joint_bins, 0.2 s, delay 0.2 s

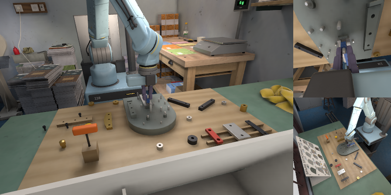R joints -7 31 19 115 -28 44 27, 480 169 81, 0 -1 -100, -1 -100 1, 11. Torso joints 506. Camera 1021 46 349, -88 19 -44, 23 97 -4

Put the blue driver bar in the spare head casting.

129 129 129 128 130 126 128 0 128
